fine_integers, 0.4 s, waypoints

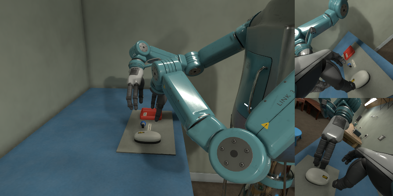R 500 -48 164, -7 8 -99, 12 99 7, 67, tips 15 6 124, 24 88 126, 6 88 125. L 423 -21 146, 18 -11 -98, -20 97 -14, 67, tips 15 -6 124, 24 -88 126, 6 -88 125. Base. Camera 344 635 432, 16 -93 -33, -99 -17 0
49956,-4849,16359,-1872,-30579,-1197,6682,1523,604,12448,2376,8784,12557,603,8789,12533,42342,-2075,14559,-3241,29494,-1905,6723,1520,-582,12443,2386,-8766,12558,587,-8845,12528,0,0,0

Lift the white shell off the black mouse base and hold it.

47522,-4036,7330,1483,-30694,98,6693,1533,645,12440,2374,8773,12557,603,8842,12534,42007,-4632,7062,-1517,28915,-679,6753,1535,-630,12440,2384,-8764,12558,588,-8865,12530,0,2,0
